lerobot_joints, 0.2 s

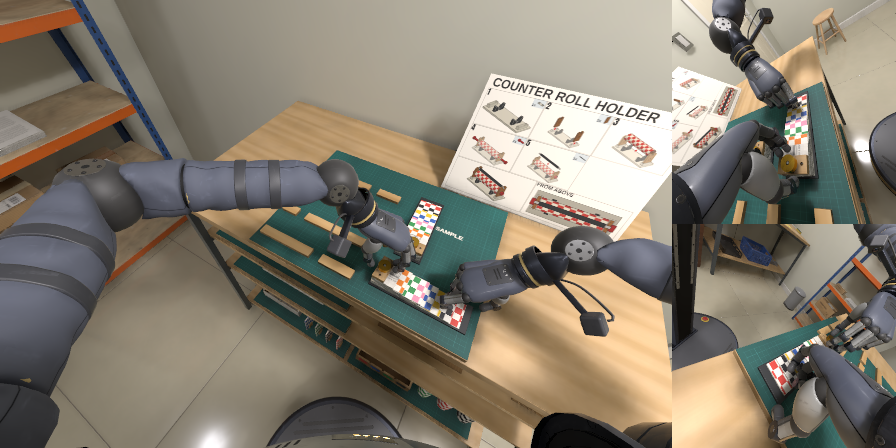R joints 93 87 -122 125 111 -44 -67, 323 -274 25, 0 2 -100, 8 100 2, 34, tips 15 13 110, 15 80 110, 7 43 74, -10 40 66, -21 39 60. L joints 82 13 -96 96 95 -48 -23, 411 -120 70, 0 1 -100, 19 98 1, 36, tips 15 -21 124, 23 -73 126, 7 -73 125, -10 -40 66, -21 -39 59. Torso joints 714. Base. Head -3 51. Camera 125 -3 559, 63 -4 -78, -6 -100 0
{"right_j1.pos": 93.3, "right_j2.pos": 87.1, "right_j3.pos": -122.0, "right_j4.pos": 124.5, "right_j5.pos": 111.1, "right_j6.pos": -44.2, "right_j7.pos": -66.9, "right_grip.pos": 35, "right_thumb_x.pos": 15.4, "right_thumb_y.pos": 13.1, "right_thumb_z.pos": 109.8, "right_index_x.pos": 15.2, "right_index_y.pos": 80.3, "right_index_z.pos": 110.2, "right_middle_x.pos": 6.5, "right_middle_y.pos": 43.4, "right_middle_z.pos": 74.0, "right_ring_x.pos": -9.8, "right_ring_y.pos": 40.3, "right_ring_z.pos": 66.2, "right_little_x.pos": -21.1, "right_little_y.pos": 38.9, "right_little_z.pos": 59.7, "left_j1.pos": 82.0, "left_j2.pos": 13.2, "left_j3.pos": -96.2, "left_j4.pos": 95.9, "left_j5.pos": 94.9, "left_j6.pos": -48.4, "left_j7.pos": -23.1, "left_grip.pos": 38, "left_thumb_x.pos": 15.1, "left_thumb_y.pos": -21.2, "left_thumb_z.pos": 124.4, "left_index_x.pos": 23.5, "left_index_y.pos": -72.5, "left_index_z.pos": 125.7, "left_middle_x.pos": 6.6, "left_middle_y.pos": -72.6, "left_middle_z.pos": 125.4, "left_ring_x.pos": -9.8, "left_ring_y.pos": -40.4, "left_ring_z.pos": 65.5, "left_little_x.pos": -21.2, "left_little_y.pos": -38.9, "left_little_z.pos": 59.1, "t1.pos": 713.7, "forward.pos": 0.0, "left.pos": 0.0, "turn_left.pos": 0.0, "pan.pos": -3.4, "tilt.pos": 51.1}

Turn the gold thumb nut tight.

{"right_j1.pos": 92.9, "right_j2.pos": 86.4, "right_j3.pos": -122.5, "right_j4.pos": 124.2, "right_j5.pos": 109.8, "right_j6.pos": -43.7, "right_j7.pos": -66.2, "right_grip.pos": 37, "right_thumb_x.pos": 15.4, "right_thumb_y.pos": 13.2, "right_thumb_z.pos": 109.8, "right_index_x.pos": 14.7, "right_index_y.pos": 82.5, "right_index_z.pos": 112.9, "right_middle_x.pos": 6.6, "right_middle_y.pos": 43.4, "right_middle_z.pos": 74.2, "right_ring_x.pos": -9.9, "right_ring_y.pos": 39.8, "right_ring_z.pos": 65.6, "right_little_x.pos": -20.8, "right_little_y.pos": 38.8, "right_little_z.pos": 59.8, "left_j1.pos": 81.0, "left_j2.pos": 15.0, "left_j3.pos": -96.3, "left_j4.pos": 103.3, "left_j5.pos": 73.8, "left_j6.pos": -47.4, "left_j7.pos": 9.8, "left_grip.pos": 38, "left_thumb_x.pos": 14.5, "left_thumb_y.pos": -21.0, "left_thumb_z.pos": 124.4, "left_index_x.pos": 23.5, "left_index_y.pos": -72.6, "left_index_z.pos": 125.7, "left_middle_x.pos": 6.6, "left_middle_y.pos": -72.5, "left_middle_z.pos": 125.4, "left_ring_x.pos": -9.9, "left_ring_y.pos": -40.3, "left_ring_z.pos": 65.3, "left_little_x.pos": -20.7, "left_little_y.pos": -38.9, "left_little_z.pos": 59.1, "t1.pos": 714.3, "forward.pos": 0.0, "left.pos": 0.0, "turn_left.pos": 0.0, "pan.pos": -3.3, "tilt.pos": 51.1}
